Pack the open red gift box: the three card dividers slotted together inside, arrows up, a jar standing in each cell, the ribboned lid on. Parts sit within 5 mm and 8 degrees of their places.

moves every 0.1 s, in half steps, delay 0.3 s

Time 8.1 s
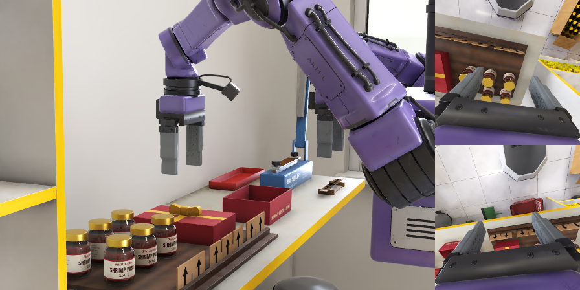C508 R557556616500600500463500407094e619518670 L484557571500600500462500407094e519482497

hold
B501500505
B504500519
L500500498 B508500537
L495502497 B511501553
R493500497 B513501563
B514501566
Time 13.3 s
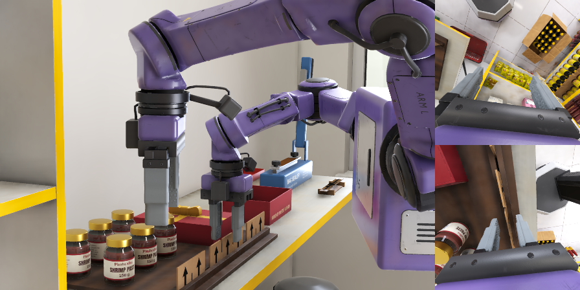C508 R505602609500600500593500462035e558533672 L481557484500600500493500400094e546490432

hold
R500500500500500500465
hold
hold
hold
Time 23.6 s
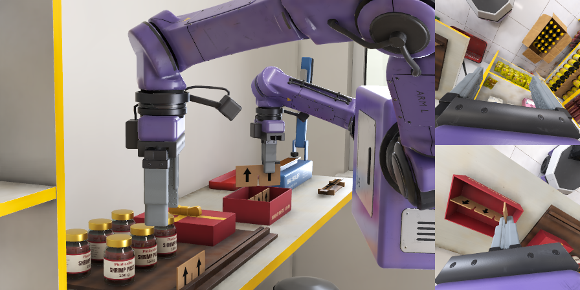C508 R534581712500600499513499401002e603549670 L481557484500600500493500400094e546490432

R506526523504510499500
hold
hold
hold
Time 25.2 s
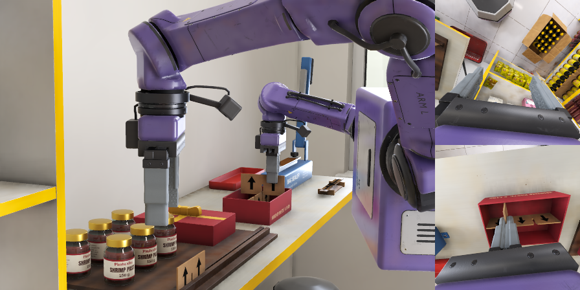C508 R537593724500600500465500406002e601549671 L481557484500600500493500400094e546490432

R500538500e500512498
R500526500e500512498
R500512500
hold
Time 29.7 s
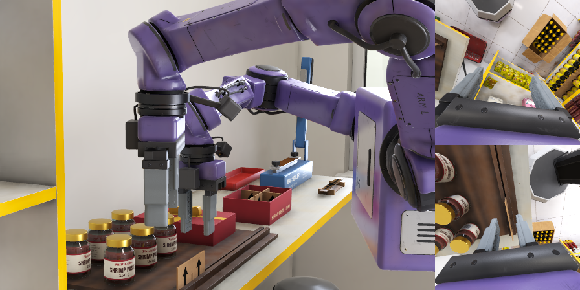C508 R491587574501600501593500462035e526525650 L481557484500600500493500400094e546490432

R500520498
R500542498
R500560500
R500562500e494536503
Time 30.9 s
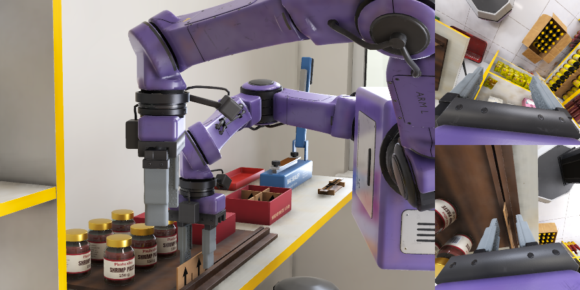C508 R491602574500600500593500462035e524533650 L481557484500600500493500400094e546490432

hold
hold
R500484500
R500458500500502500500
R501424504498510500500e513462508
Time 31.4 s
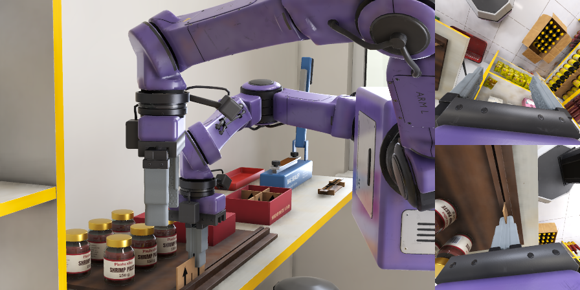C508 R491602574500600500593500462002e524533650 L481557484500600500493500400094e546490432

R504394515500522500500e525448514
R515398546500530500500e548450535
R528432591500534500500e579476563
R538472626500536498500e606506584
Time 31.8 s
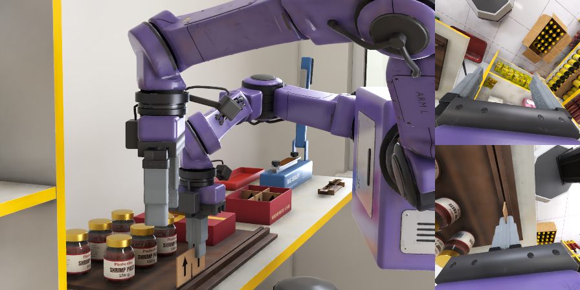C508 R491593574500600499591500459002e526527651 L481557484500600500493500400094e546490432

R545494643500536498500e623526584
R545500647502536498500e633536576
R545502645502534498500e637546561
R545502643502534498500
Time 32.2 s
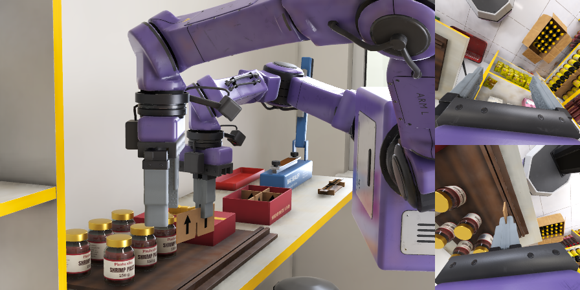C508 R495581591499600499580500440002e544525665 L481557484500600500493500400094e546490432

R545502643502534498500
R545502645502534498500
R545502647502534498500
R545502647502534498500
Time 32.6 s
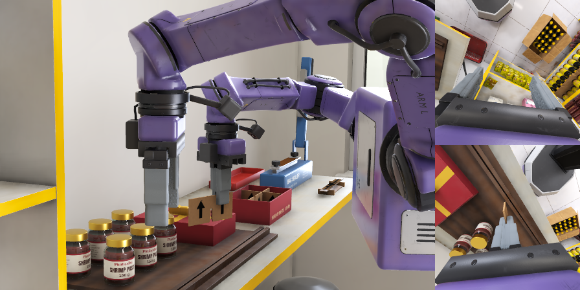C508 R503581618499600499565500424002e570535674 L481557484500600500493500400094e546490432

R545502647502534498500
R545502645502534498500e580532483
R545502647502534498500
R543502647502534500500
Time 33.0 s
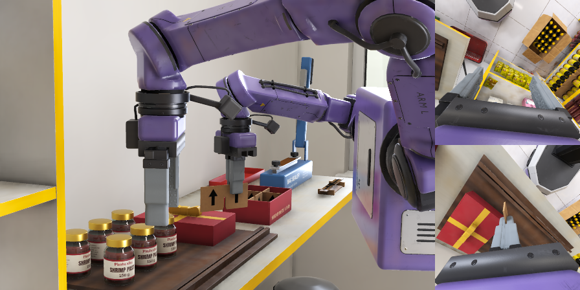C508 R511581645500600499547499412002e590545674 L481557484500600500493500400094e546490432

R543502647502536500500
R543502647504536499500
R545502647504534497500
R545502645502534498500
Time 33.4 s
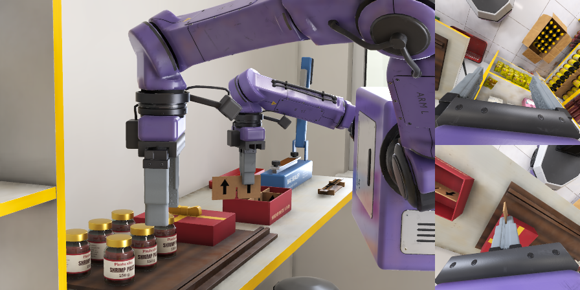C508 R520581675499600499524499403002e601549671 L481557484500600500493500400094e546490432

R542504639502532498500e492506501
R536514616502528500500
R524528575502518500500
R512530539
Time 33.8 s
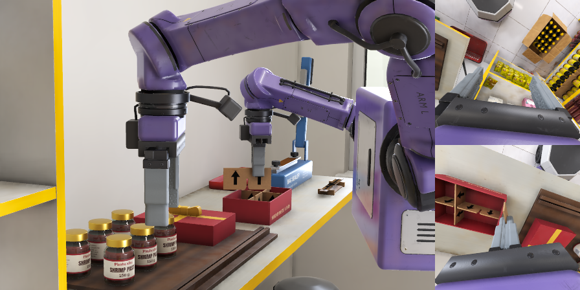C508 R527581698500600499505499400002e602550670 L481557484500600500493500400094e546490432

R504520515
hold
hold
hold
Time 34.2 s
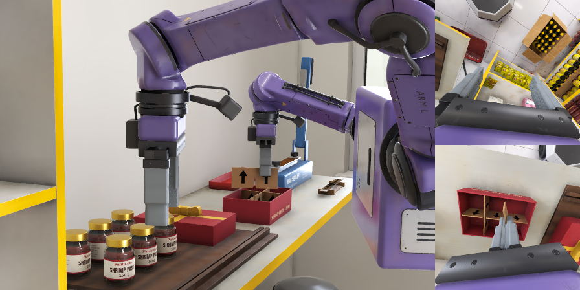C508 R531586711500600499495499400002e601552670 L481557484500600500493500400094e546490432

R500506500
R500514500502502500500
R500520500502506500500
R500522498502512500500
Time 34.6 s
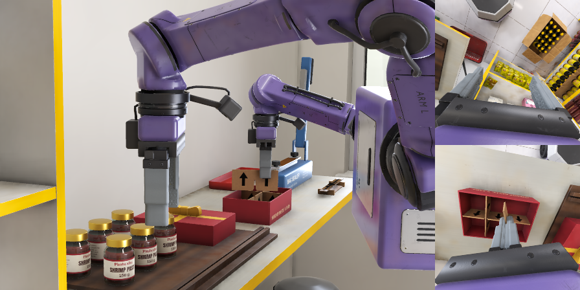C508 R531586711500600499495499400002e601552670 L481557484500600500493500400094e546490432

R499518494500524500500
R499514492500536500500
R498510490500542500500
R498512490500542500500
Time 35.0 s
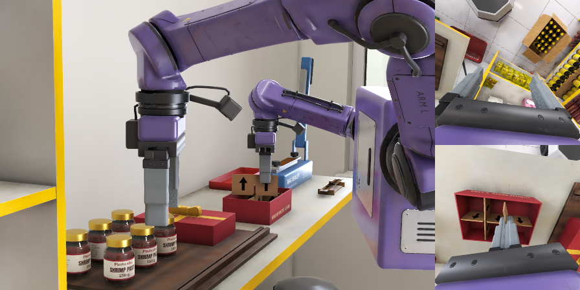C508 R531590711500600500484500401002e602552670 L481557484500600500493500400094e546490432

R499526494500528500500
R500540498
R500548500e503518495
R500548500
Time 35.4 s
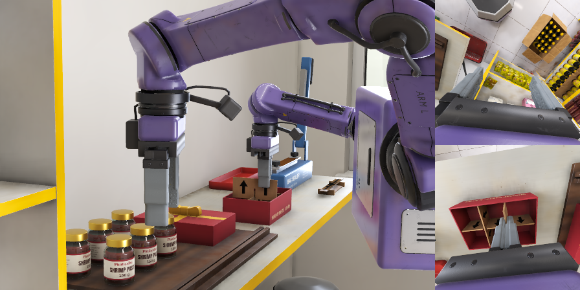C508 R531594709501600500462501407002e603552670 L481557484500600500493500400094e546490432

R500538500
R500526500
hold
hold
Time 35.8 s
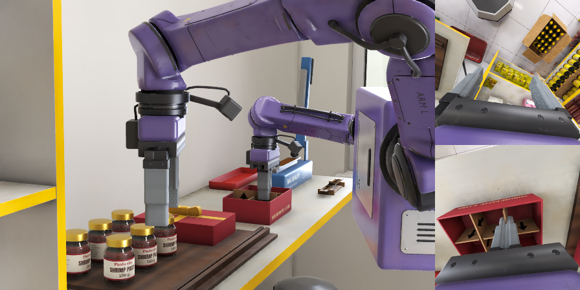C508 R531602710501600500462500407002e604554669 L481557484500600500493500400094e546490432

hold
R500502500500500500540
R500502500500500500540
R500500500500500500540
R500498498500500500528
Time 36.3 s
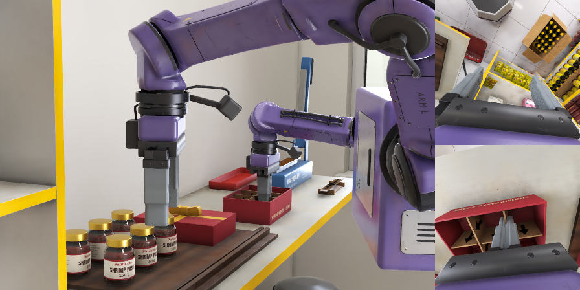C508 R531603710500600500462500407009e604555669 L481557484500600500493500400094e546490432

hold
hold
R500496500
R500474500
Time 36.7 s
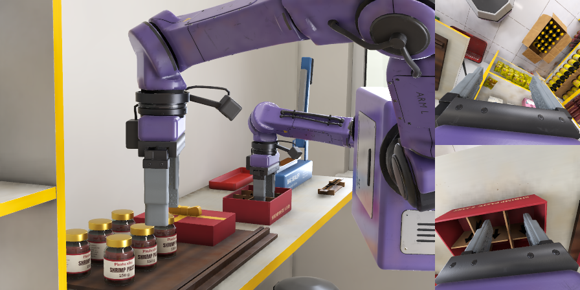C508 R531603709500600500462500407068e604555669 L481557484500600500493500400094e546490432

R500444500500498500500
R498406498500490500500
R492384487500480500500
R471398454500474500500
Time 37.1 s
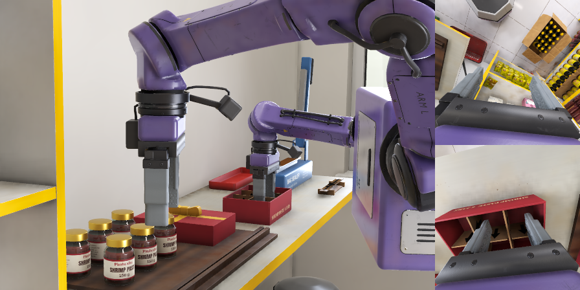C508 R531601710500600500462500407068e604554669 L481557484500600500493500400094e546490432

R449430419500470500500
R430466392500470498500
R423488381500472498500
R420498375498474500500
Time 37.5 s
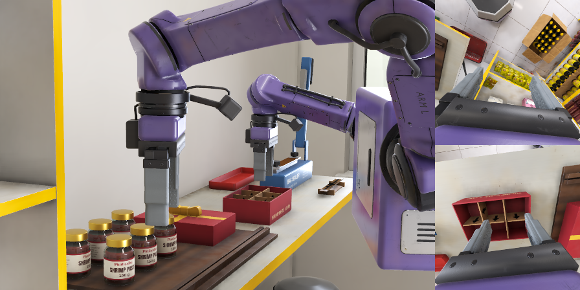C508 R526581702500600501476500403068e601548671 L482557484500600500493500400094e546490432

R420500375498474500500
R422500375498474500500
R421500373498474500500
R419502373498474500500
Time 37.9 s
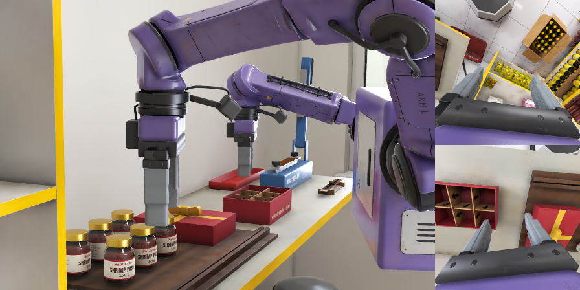C508 R512579680500600501494501400068e593544674 L481557484500600500493500400094e546490432

R419500373498474500500
R420502375498474500500
R420500375498474502500
R420500375500474502500
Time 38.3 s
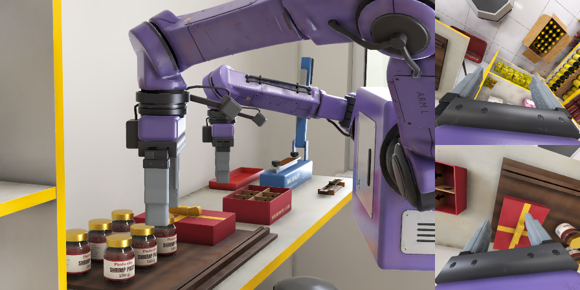C508 R499579660500600500508500400068e577538675 L481557484500600500493500400094e546490432

R422500375500474502500
R422500379500476502500
R428502388498478502500
R446512415498482502500
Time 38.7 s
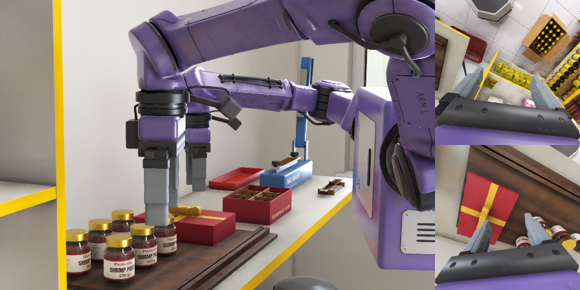C508 R484579637501600501525500403068e557531671 L481557484500600500493500400094e546490432

R466522449
R484520478
R495510493498498500500
hold
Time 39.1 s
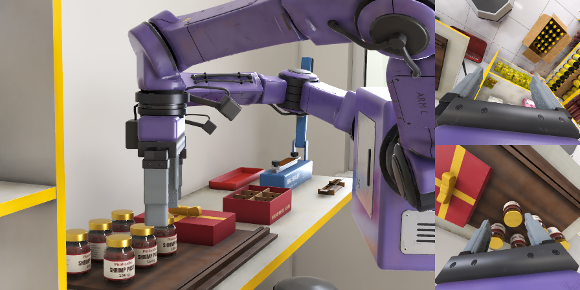C508 R473581618500600500537500407068e542527664 L481557484500600500493500400094e546490432

R500500500
hold
R500502500
R502522502
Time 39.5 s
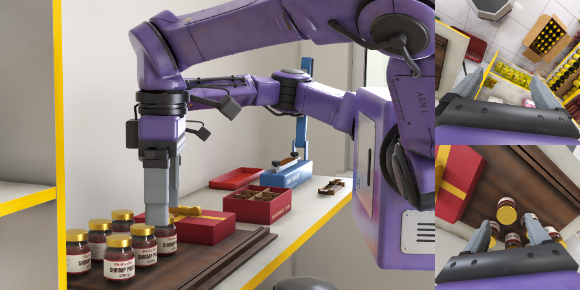C508 R472583616500600500539499408068e541527663 L481557484500600500493500400094e546490432

R505542505502500502500
R503552506
R500546502
R500530500e498520502
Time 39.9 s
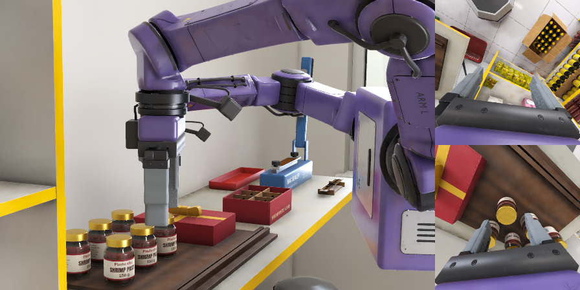C508 R472585616500600500539500408068e541528664 L481557484500600500493500400094e546490432

Re500512502
hold
R502500500
hold
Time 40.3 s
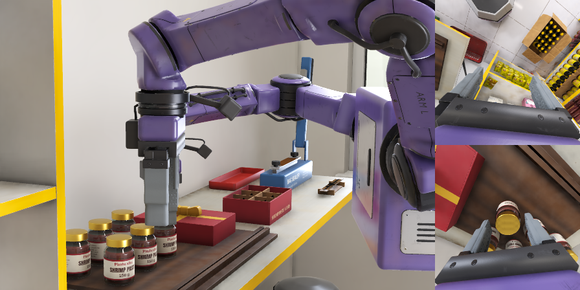C508 R472592617500600500539501408068e541531664 L481557484500600500493500400094e546490432

R500500500500500500460
R500500500500500500460
R500500500500500500460
R500500500500500500490
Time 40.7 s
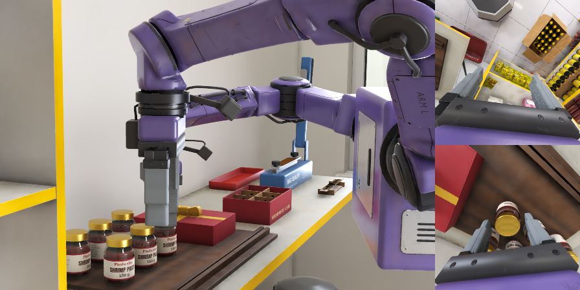C508 R472592617499600500539501408066e541531664 L481557484500600500493500400094e546490432

R500496500500500500490
R500472500500500500490
R500440500
R503400504500500498500
R509378517e510462498
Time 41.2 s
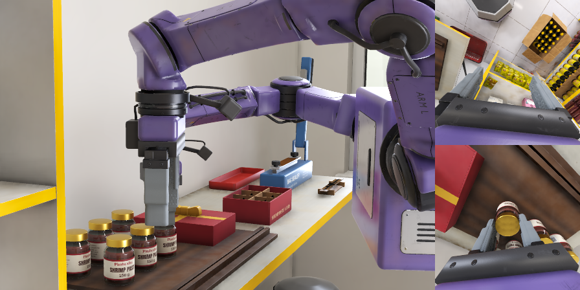C508 R472592617500600500539501408046e541531664 L481557484500600500493500400094e546490432

R525392555501500496500
R543426594
R558464624501500496500
R564486636501500496500
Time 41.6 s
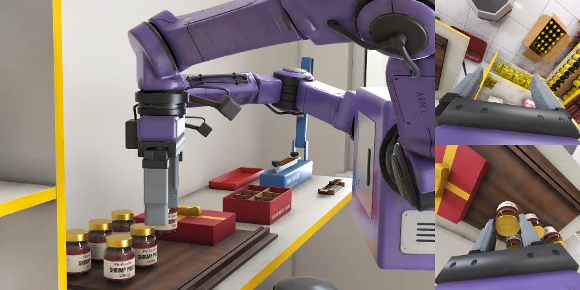C508 R473575619501600500539500408046e544525665 L481557484500600500493500400094e546490432

R564496640
R564498638503500495500
R564500638
R564500640503500495500
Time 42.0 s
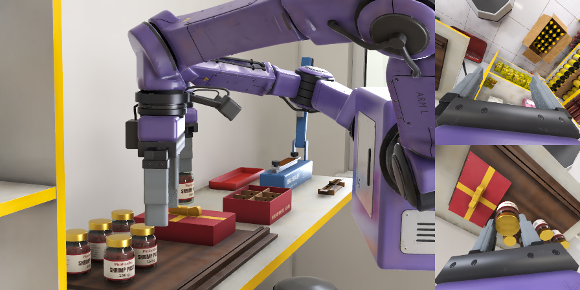C508 R484568644503600501539500408046e560528672 L481557484500600500493500400094e546490432

R565500642
R564500640501500496500
R564500640503500495500
R564500638503500495500
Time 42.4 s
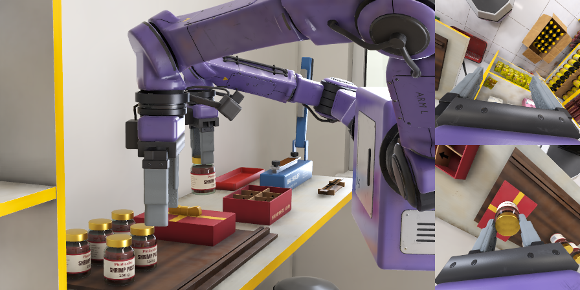C508 R494568666505600502539500408046e574535675 L481557484500600500493500400094e546490432

R564504634
R558514623502500498500
R542528587502500498500
R524538547
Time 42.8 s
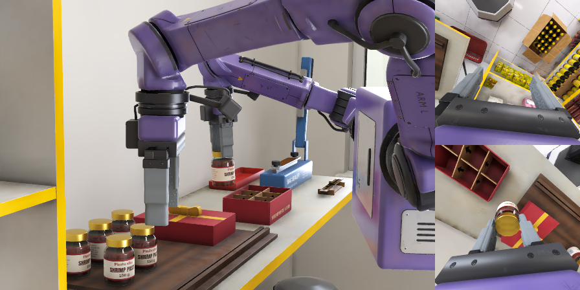C508 R506568692507600503539500408046e581540675 L481557484500600500493500400094e546490432

R509530517
hold
R500502500502500500500
hold
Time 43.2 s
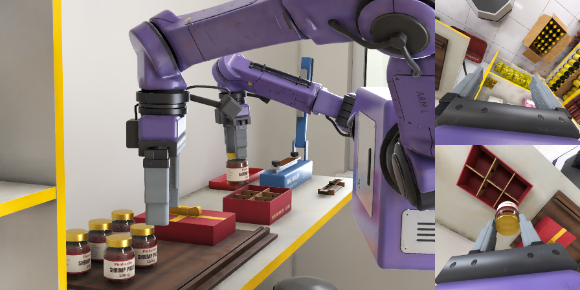C508 R513574707508600504539500408046e583542675 L481557484500600500493500400094e546490432

hold
R502514502
R504528501
R504532501
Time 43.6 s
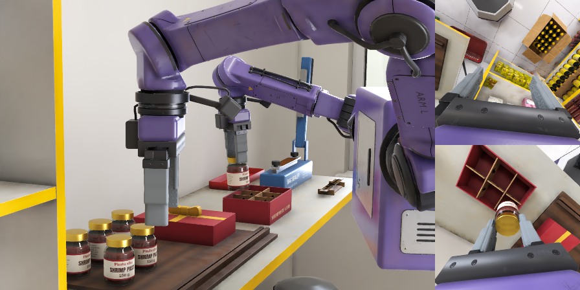C508 R513575707508600504539501408046e583542675 L481557484500600500493500400094e546490432

R502522500e508498501
R498512498
R495508497
R495508497
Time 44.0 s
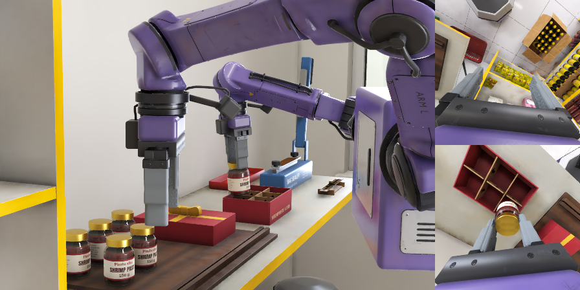C508 R513580707509600505539501408046e585543675 L481557484500600500493500400094e546490432

R500514498
R506530501497500507500
R513548504494500513500
R513556506494500515500
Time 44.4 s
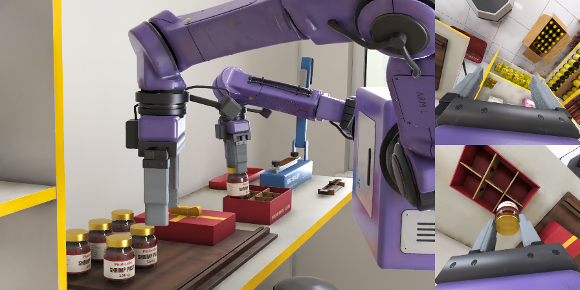C508 R512582707509600505539501408046e585543675 L481557484500600500493500400094e546490432

R509552503496500511500
R504532501
hold
R500500498
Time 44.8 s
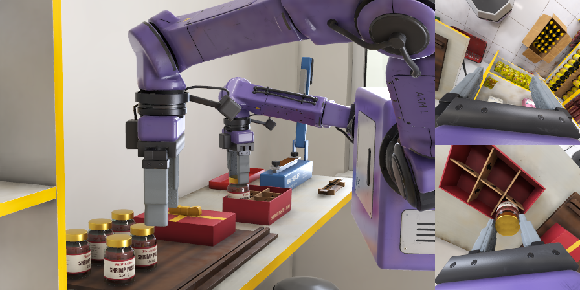C508 R514592708501600501539501408046e590547674 L482557484500600500493500400094e546490432

hold
hold
R502500500500500500522
hold
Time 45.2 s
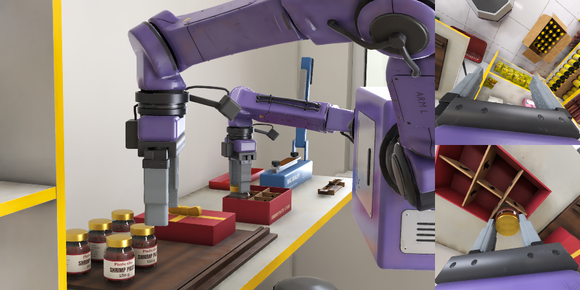C508 R514594708500600501539501408046e591547674 L481557484500600500493500400094e546490432

hold
hold
R500496500
R500474500
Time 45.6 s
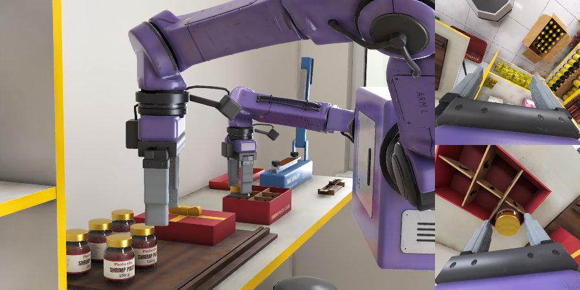C508 R515594708500600501539501408068e591547674 L481557484500600500493500400094e546490432

R495448497
R480426477
R462424451
R437448421500500500500
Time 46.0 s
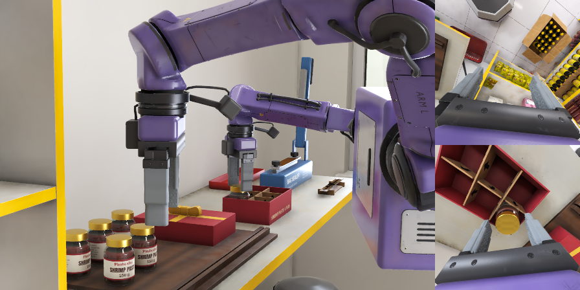C508 R514588707500600501539501408068e591547674 L481557484500600500493500400094e546490432

R421476399
R412496388
R409500387
R409500385498500500500
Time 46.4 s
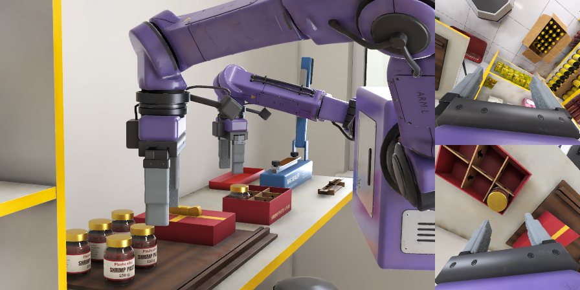C508 R505579695500600501539501408068e584542675 L482557484500600500493500400094e546490432

R409500383
R409500385
R407500385
R407500385
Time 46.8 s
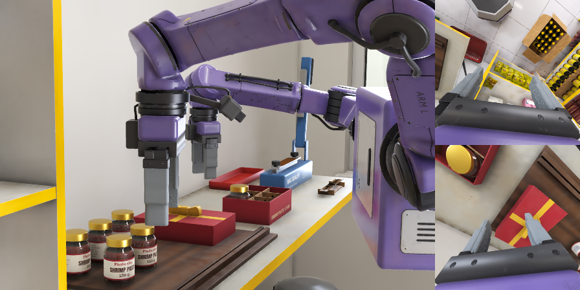C508 R488579674500600501539501408068e571535675 L481557484500600500493500400094e546490432

R407500385
R407500385e399472453
R407500385e398478443
R410500389e399484435
